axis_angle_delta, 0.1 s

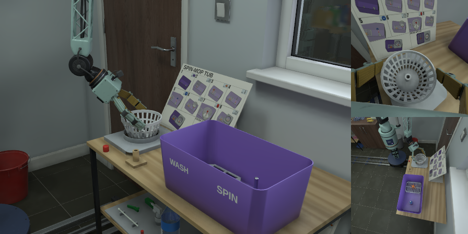R 659 451 89, 58 40 -71, 56 -83 -1, 176. Base. Camera 1551 -757 691, -48 79 -37, 85 52 1

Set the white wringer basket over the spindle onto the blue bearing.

rotation: -0.86 -0.52 0.01 0.5; gripper: 13.6
base: 0.0 0.0 0.0
